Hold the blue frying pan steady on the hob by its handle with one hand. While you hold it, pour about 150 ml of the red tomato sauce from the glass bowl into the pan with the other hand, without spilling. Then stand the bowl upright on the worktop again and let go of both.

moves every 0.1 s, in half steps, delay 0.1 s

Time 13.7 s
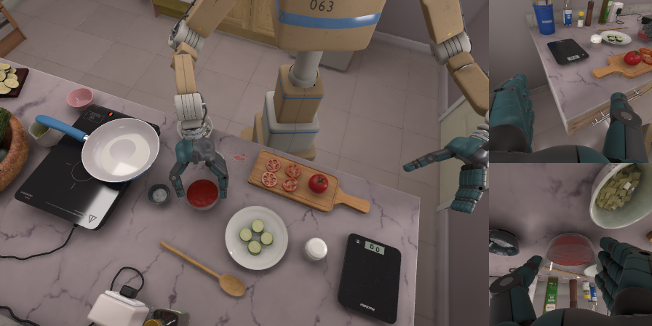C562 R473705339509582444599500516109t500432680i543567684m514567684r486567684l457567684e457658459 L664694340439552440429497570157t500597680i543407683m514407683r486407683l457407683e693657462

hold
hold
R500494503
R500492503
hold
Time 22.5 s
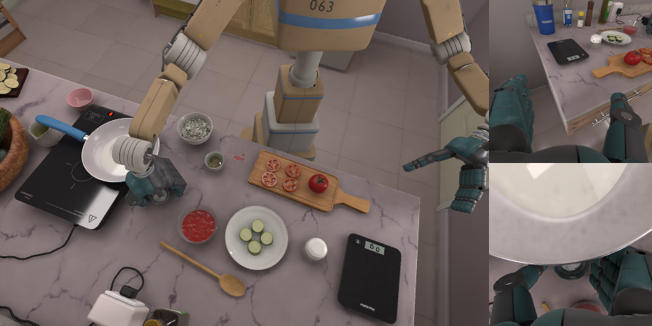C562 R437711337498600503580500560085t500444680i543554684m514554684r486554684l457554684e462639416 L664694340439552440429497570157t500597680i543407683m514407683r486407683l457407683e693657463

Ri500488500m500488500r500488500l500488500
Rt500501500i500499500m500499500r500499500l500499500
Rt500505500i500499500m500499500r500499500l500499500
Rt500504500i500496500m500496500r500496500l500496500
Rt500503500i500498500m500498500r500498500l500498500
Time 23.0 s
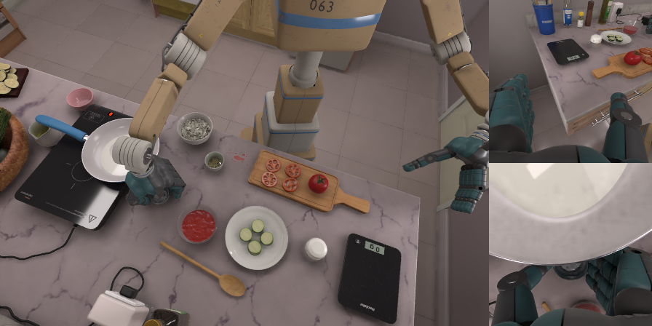C562 R437711337498600503580500560068t500452681i543546684m514546684r486546684l457546684e462639416 L664694340439552440429497570157t500597680i543407683m514407683r486407683l457407683e693657463

Rt500505499i500497499m500497499r500497499l500497499
Rt500507498i500497499m500497499r500498499l500497499
Rt500507499
Rt500507499i500496500m500497500r500497500l500497500
Rm500496500r500496500l500496500
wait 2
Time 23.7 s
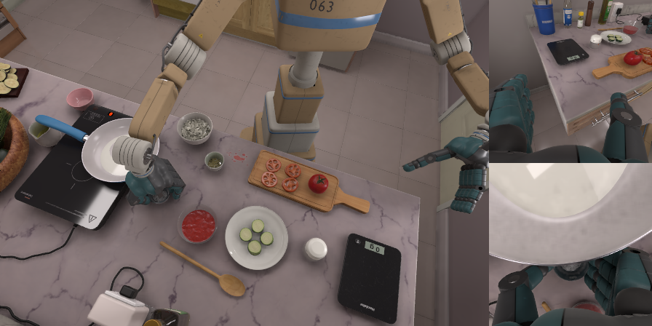C562 R437711337498600503580500560062t500455680i543543683m514543683r486543683l457543683e462639416 L664694340439552440429497570157t500597680i543407683m514407683r486407683l457407683e693657463

hold
hold
R502494504
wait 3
R502492501
R506488499
R510488493
R515490486
R520492483
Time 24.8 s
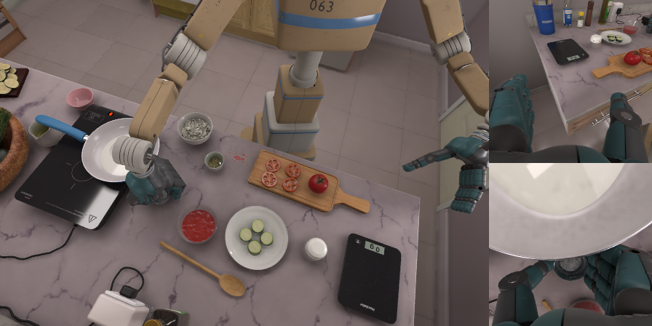C562 R437710337498600503580500560061t500455680i543542684m514542684r486542684l457542684e463639415 L664694340439552440429497570157t500597680i543407683m514407683r486407683l457407683e693657463

R522494481
R520496483
R518498486
R510500493
R506502499
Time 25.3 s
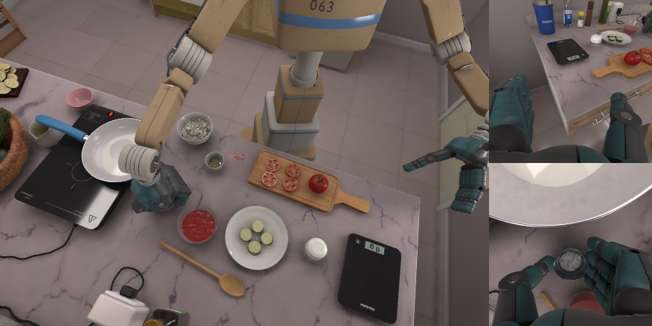C562 R443710331498600503580500560061t500455680i543542684m514542684r486542684l457542684e468637409 L664694340439552440429497570157t500597680i543407683m514407683r486407683l457407683e693657463

R503500502
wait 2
Rt500503500i500498500m500498500r500498500l500498500
Rt500499500i500499500m500499500r500499500l500499500
Ri500501500m500501500r500501500l500501500
Rt500499500i500502500m500502500r500502500l500502500
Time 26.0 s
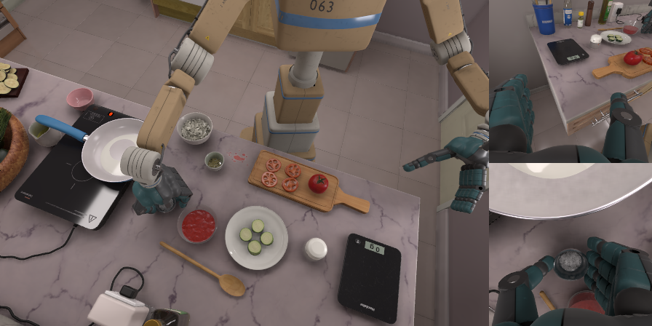C562 R443711330498600503580500560062t500454680i543542684m514542684r486542684l457542684e469637408 L664694340439552440429497570157t500597680i543407683m514407683r486407683l457407683e693657463

Rt500498500i500503500m500503500r500503500l500503500
Rt500497500i500503500m500503500r500504500l500503500
Rt500491500i500508500m500508500r500510500l500508500
Rt500490500i500509500m500509500l500509500
R502496504t500492500i500507500m500507500l500507500
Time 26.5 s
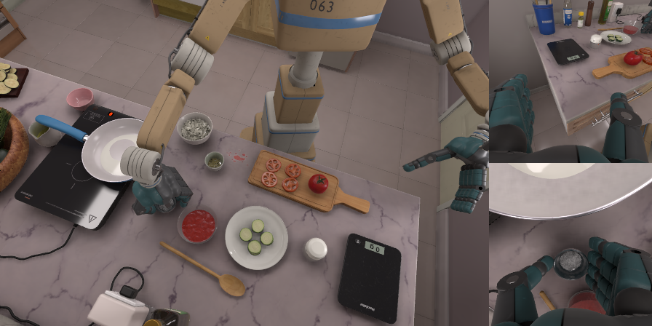C562 R443711330498600503580500560070t500451680i543546684m514546684r486546684l457546684e469637408 L664694340439552440429497570157t500597680i543407683m514407683r486407683l457407683e693657463

hold
Rr500501500
hold
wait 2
R502486504t500495500i500505500m500505500r500505500l500505500
R502472504t500489500i500511500m500511500r500511500l500511500
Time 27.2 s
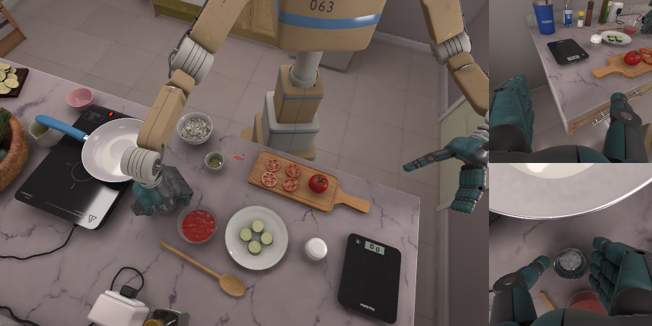C562 R443711330498600503580500560084t500444680i543553684m514553684r486553684l457553684e469637408 L664694340439552440429497570157t500597680i543407683m514407683r486407683l457407683e693657463

R501452506t500484500i500516500m500516500r500516500l500516500
R501436506t500481500i500518500m500518500r500518500l500518500
R496422505t500479500i500516500m500516500r500516500l500516500
R491416508t500480500i500517500m500517500r500517500l500517500
R470418520499496504500t500479500i500519500m500519500r500519500l500519500
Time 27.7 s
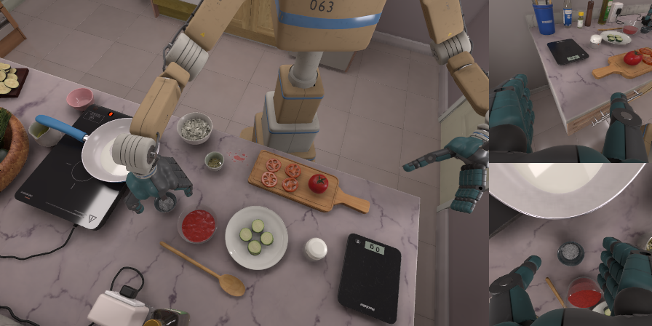C562 R443695330498600502580500560126t500423681i543575684m514575684r486575684l457575684e465635410 L664694340439552440429497570157t500597680i543407683m514407683r486407683l457407683e693657463

R449424531501494508500t500484500i500512501m500512501r500512501l500512501
R432432544500492510500
R424438548500492510500t500495499i500505499m500505499r500505499l500505499
R418442548502492511500i500504499m500504499r500504499l500504499
R419442547500490513500t500499500
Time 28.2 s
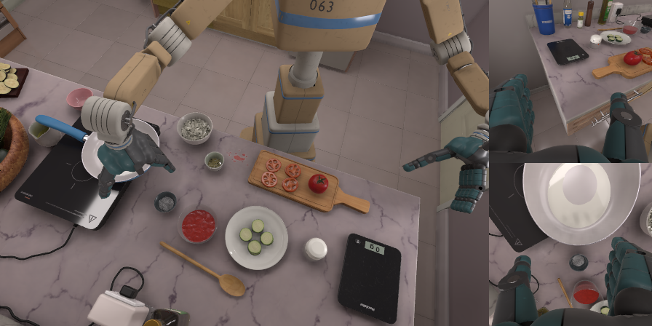C562 R426677340489599502575507566157t500405680i543591684m514591684r486591684l457591684e452629418 L664694340439552440429497570157t500597680i543407683m514407683r486407683l457407683e693657463

R420446550500490513500
R417450550500490513500
R416456552498490513500
R415460553499490514500
R412468556499490514500
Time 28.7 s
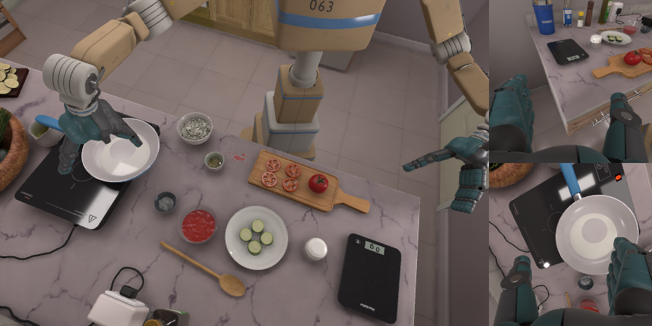C562 R403664353477597500567516573157t500403680i543594683m514594683r486594683l457594683e439619431 L663694340439552440429497570157t500597680i543407683m514407683r486407683l457407683e693657462

R411476555499490514500
R411486555499490514500
R411494555499490514500
R409504557499490514500
R409512557498490516500
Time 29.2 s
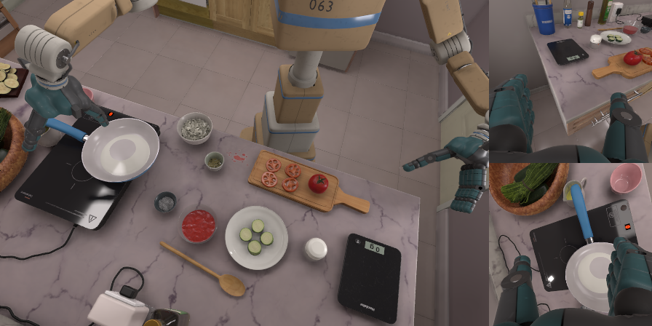C562 R377661367464593496556524579157t500403680i543594683m514594683r486594683l457594683e430609446 L663694340439552440429497570157t500597680i543407683m514407683r486407683l457407683e693657462

R412520556498490516500
R413526555499490514500
R415532553499490514500
R419538551499490514500
R421542551499492514500
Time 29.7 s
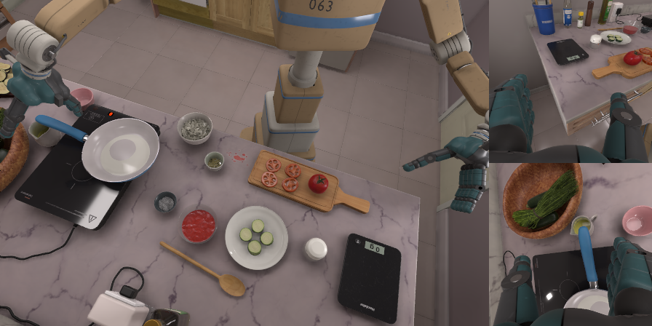C562 R352668381453588492544532584157t500403680i543593684m514593684r486593684l457593684e427605457 L663694340439552440429497570157t500597680i543407683m514407683r486407683l457407683e693657462

R427544547498492513500
R437540543499492512500
R451532535500494510500
R467520523500496507500
R485510514499498504500
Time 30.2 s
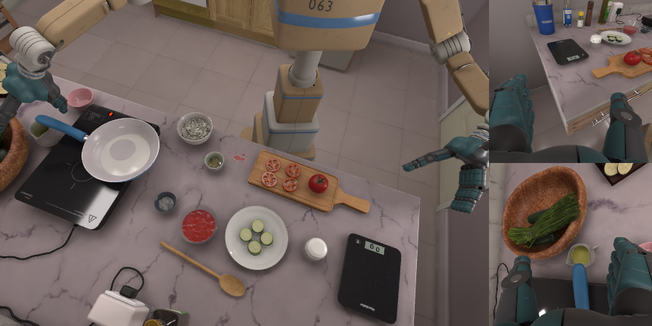C562 R333679392445583488535536587157t500403680i543593684m514593684r486593684l457593684e428611458 L663694340439552440429497570157t500597680i543407683m514407683r486407683l457407683e693657462

R497504508
hold
hold
hold
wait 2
R506494502
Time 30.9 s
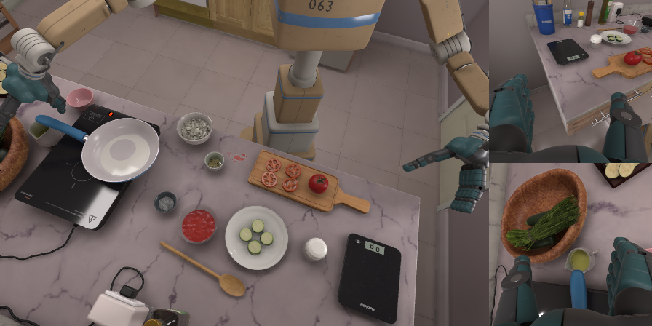C562 R332680393445582487534536587157t500403680i543593684m514593684r486593684l457593684e429612457 L663694340439552440429497570157t500597680i543407683m514407683r486407683l457407683e693657462

hold
R503494502
hold
hold
R505504504
